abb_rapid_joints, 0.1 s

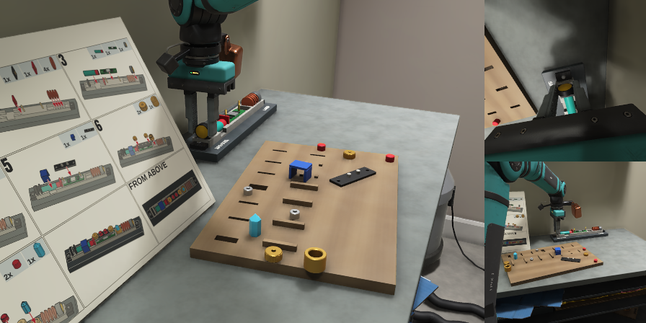R joints 16 20 89 0 70 57, 815 -210 54, 0 0 -100, 95 30 0, 28. Camera 218 395 358, 58 -71 -40, -77 -64 1
MoveAbsJ [15.6,20.2,89.3,0.1,70.4,56.7], vmax, fine, tool0;
g_MoveTo 28.3;

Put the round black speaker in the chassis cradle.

MoveAbsJ [15.6,20.5,89.9,0.1,69.6,56.7], vmax, fine, tool0;
g_MoveTo 23.4;
